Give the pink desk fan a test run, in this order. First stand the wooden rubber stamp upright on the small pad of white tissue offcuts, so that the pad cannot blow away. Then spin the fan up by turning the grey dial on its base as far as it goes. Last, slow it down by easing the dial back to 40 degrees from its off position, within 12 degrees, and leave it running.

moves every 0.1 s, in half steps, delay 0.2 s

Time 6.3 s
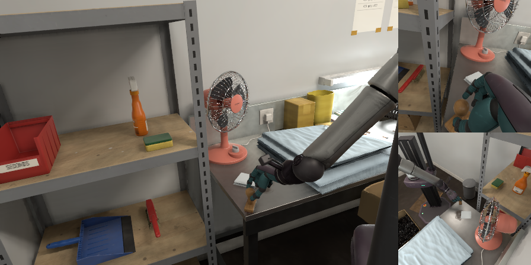C521 R532626432449586509494486599023t515520624i515573625m506544574r490540566l479539560e618519394

Rt500504500i500496500
Rt500504500i500496500
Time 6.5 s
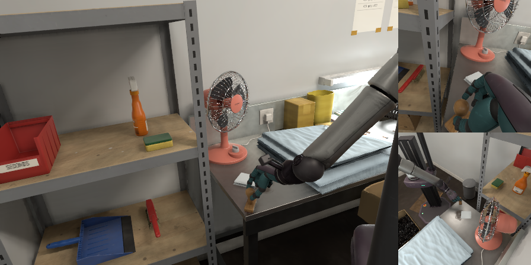C521 R532626432449586509494486599020t515522624i515571625m506544574r490540566l479539560e618519394

Rt500504500i500496500
Rt500501500i500499500
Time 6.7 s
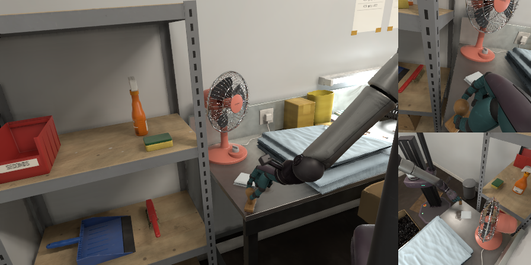C521 R532626432449586509494486599016t515525624i515569625m506544574r490540566l479539560e618519394

Rt501506498i501493498m500500499r500500499l500500499
Rt501513496i501487496m500500497r500500497l500500497
R500496498t501517495i502484495l501500497
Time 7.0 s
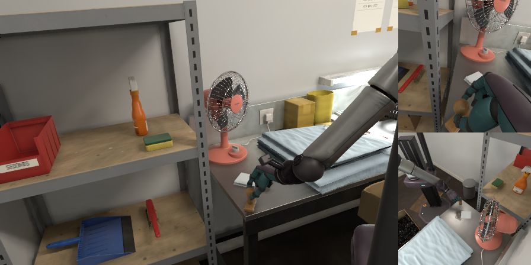C521 R532626432449586509494486599016t515525625i515568626m506544574r490540566l479539560e618519394

R500486498t501516496i502485496m500500497r500500497
R500470502m500500497r500500497l501501498
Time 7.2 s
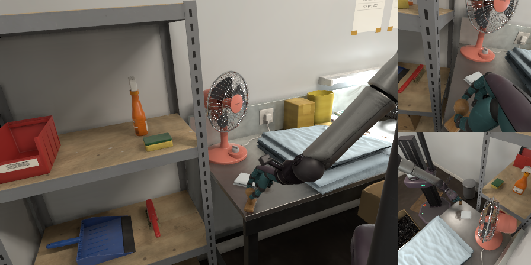C521 R532626432449586509494486599014t515526624i515567625m506544572r490540564l478539558e618519394

R503448516m500500497l501500498
R507436537m500500497r500500497l500500498
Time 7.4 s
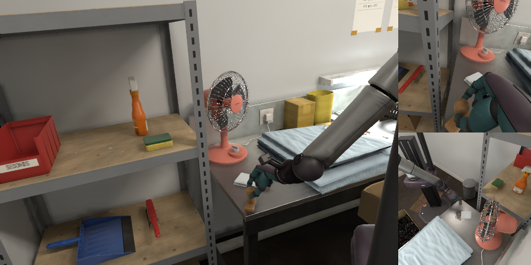C521 R531625432449586509494486599013t515527624i516567625m506544570r490540563l479540557e618519393

R511444569m500500497l500500498
R515466597m500500497r500501497l500500498
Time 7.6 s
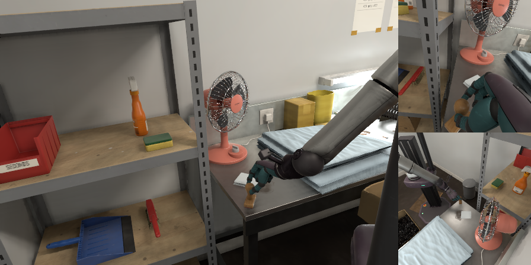C521 R532621433449586509494486599013t515527624i516567625m506544568r490540561l479540555e618516391

R516484617
R518494623m500500497r500501498l500501498
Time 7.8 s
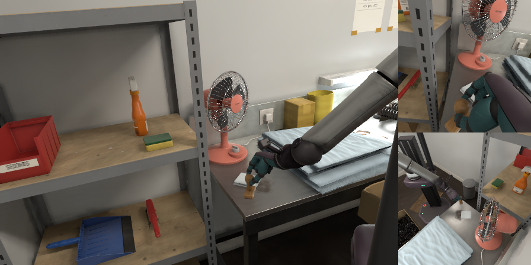C521 R533616439449586509494486599013t515527624i516567625m506544566r490540559l479540554e618512387

R517500621
R516508613
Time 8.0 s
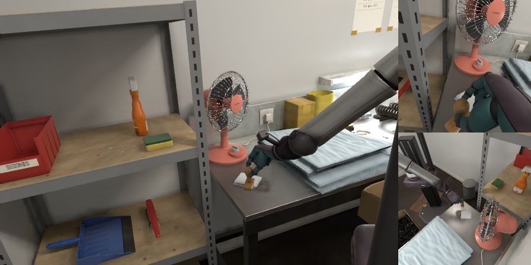C521 R534615450449586509494486599013t515527624i516567625m506544565r490541558l479540553e618513387

R512526585m500501499r500501499l500501499
R510540553
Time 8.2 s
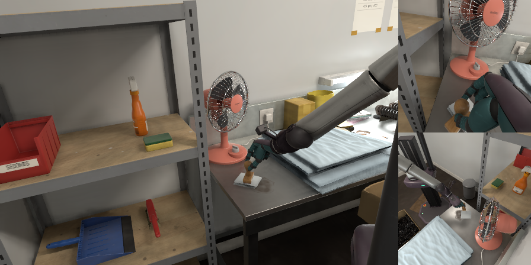C521 R535616460449586509494487599013t515527624i516567625m506544563r490541557l478541552e618515390

R505540524
R504530509r499501499
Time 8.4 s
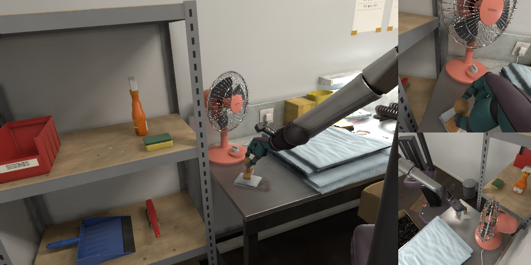C521 R536618468449586509494487599014t515527624i516567625m506544563r490542557l478541551e617518393

R502516502
hold
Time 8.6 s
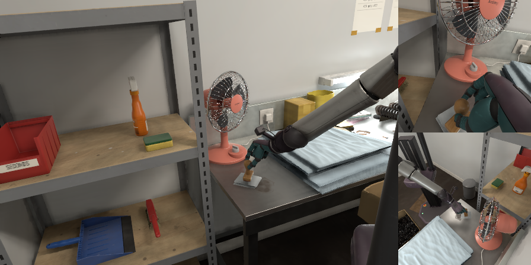C521 R537622470449586509494487599014t515527624i516567625m506545562r490542556l478542551e617522396

hold
hold
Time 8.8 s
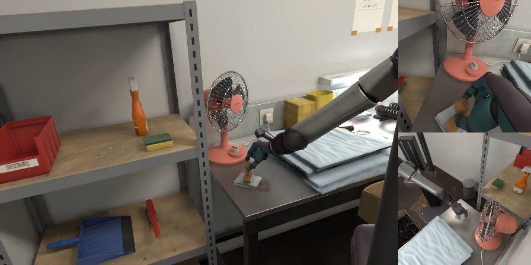C521 R537623470449586509494486599014t515527624i516567625m506545562r490543556l478542551e618524397

Rt501512497i501488497
Rt500504499i500496499
Rt500499500i500501500
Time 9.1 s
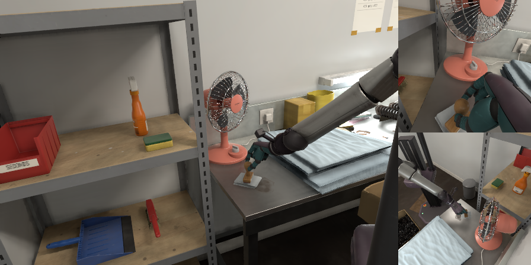C521 R537623470449586509494486599014t515527624i516567625m506545562r490543556l478542551e618525398

Rt500497500i500503500
Rt500495500i500505500
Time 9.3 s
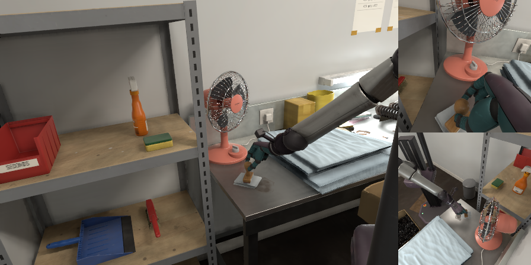C521 R537623470449586509494486599015t515526624i515568625m506545562r490543556l478542551e618525398

Rt500489500i500511500m500499505r500500503l501498504
Ri500509500m500499506r500499504l500499503
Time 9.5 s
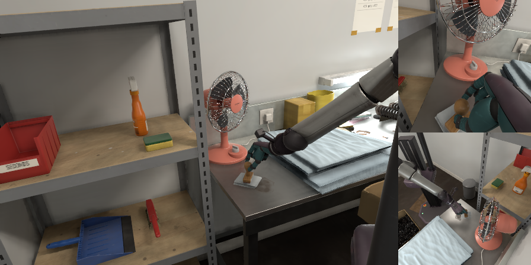C521 R537623470449586509494486599018t515524624i515569625m506545562r490543556l478542551e618525398

Rt500494500m500501507r500498507l501498506
Rm500500506r500499504l500500503
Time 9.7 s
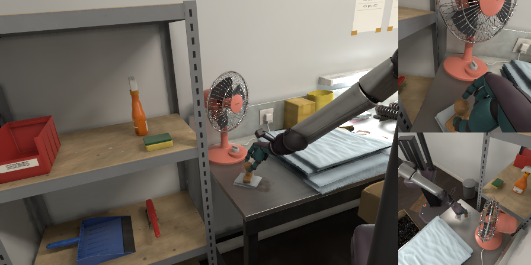C521 R537623470449586509494486599027t515518624i515576625m506544565r490542558l478541553e618525398

Rm500500505r500500504l500500503
R499496496m500499504r500500502l500500502
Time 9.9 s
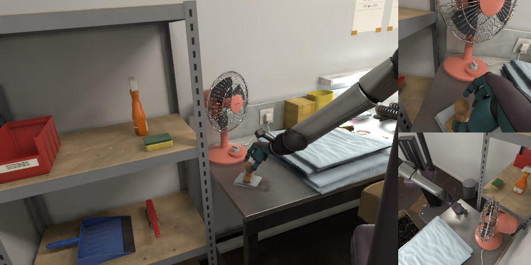C521 R537623470449586509494486599032t515515624i515579625m506544569r490541562l478540556e618525398

R501484496r500500502
R504468497r500500502
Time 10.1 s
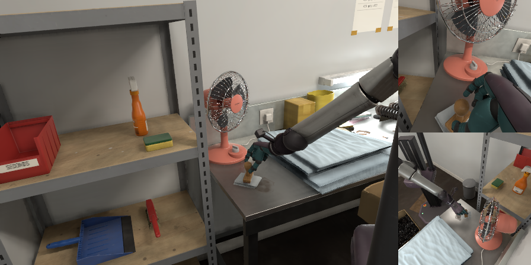C521 R537623470449586509494486599032t515514624i515579625m506544573r490541563l478540557e618525398

R507440507500500502500l501500501
R510422522499498506500r500499501
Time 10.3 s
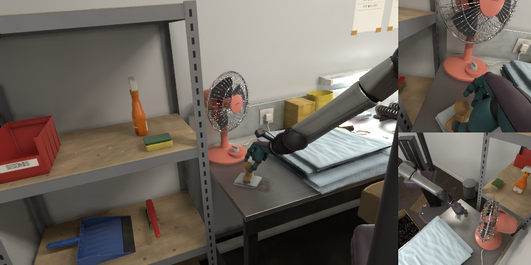C521 R537622470449586509494486599032t515514624i515579625m506543574r490541564l478540558e618524397

R511442559496498513500
R512478595492496522500
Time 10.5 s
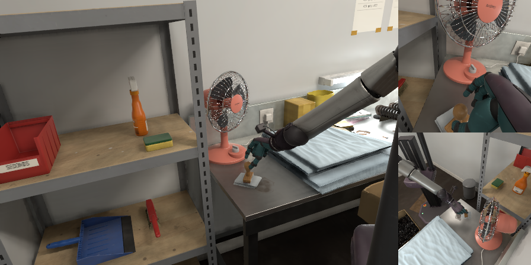C521 R537615471448585509494486599032t515514624i515579625m506543574r490541566l479540559e617519393

R513512622489496529500
R515524633490496532500
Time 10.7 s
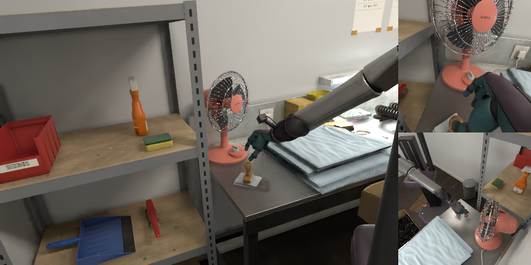C521 R538612476445583508494487599032t515514624i515579625m506543574r490540566l479540559e618519393

R516528635492496532500
R515530633492496532500e486636566
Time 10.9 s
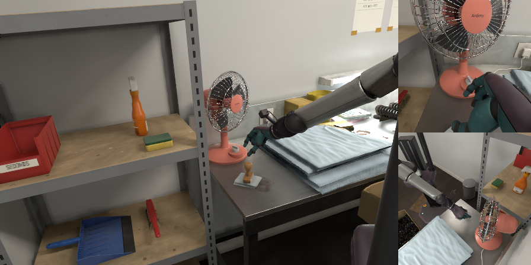C521 R538613486438579504494490599032t515514624i515579625m506543574r490540566l479540559e620526398

R514530628492496530500e462638558
R510528618491496528500
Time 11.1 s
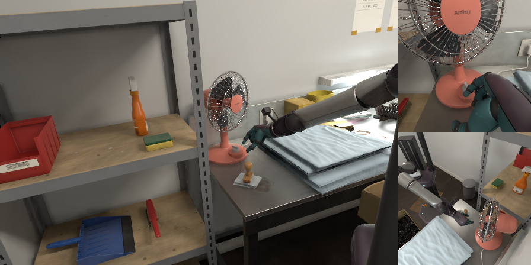C521 R539615498431573501493492599032t515514624i515579625m506543574r490540566l479540559e622536404

R508522594494498523500
R507516566495500517500
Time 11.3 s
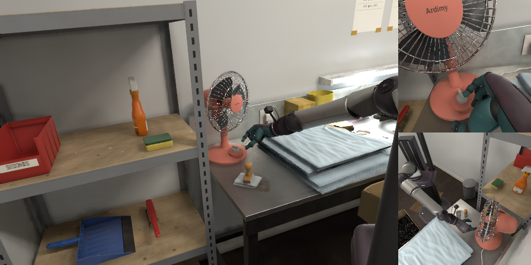C521 R540618509425567498492495600032t515514624i515579625m506543574r490540566l479540559e619547409

R505508536498500511500
hold
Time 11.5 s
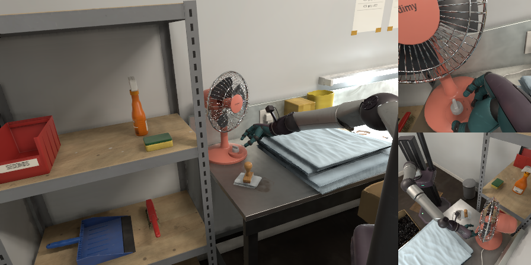C521 R541620517421561496491496600032t515514624i515579625m506543574r490540566l479540559e614558413

hold
hold
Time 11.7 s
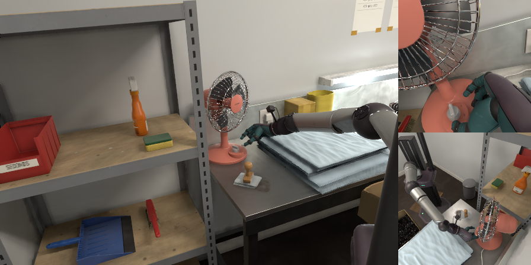C521 R541620520420559495491497600032t515514624i515579625m506543574r490540566l479540559e611565414

hold
R487506496
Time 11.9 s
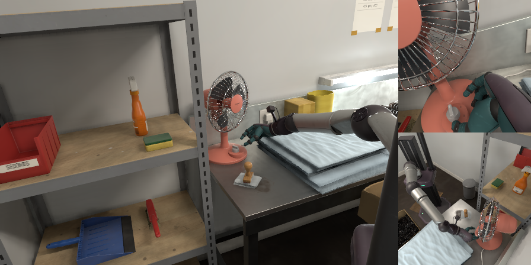C521 R541621520419559495491497600032t515514624i515579625m506543574r490540566l479540559e610567414

R473516497500498500500t500505500i500495500m500500499
R456530496500496500500t500501500i500500501m500501500
R450538495t500507500i500493500m500500499r500500499
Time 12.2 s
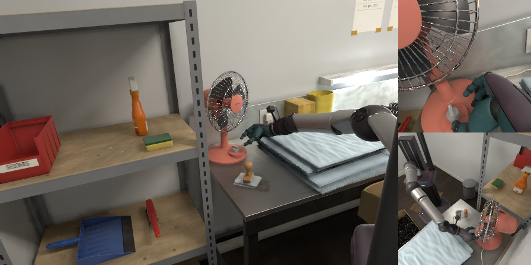C521 R541621521419559495492497600032t515514624i515579625m506543574r490540566l479540559e610567414

R458540496t500499500i500501500m500500501r500500501
R473534495
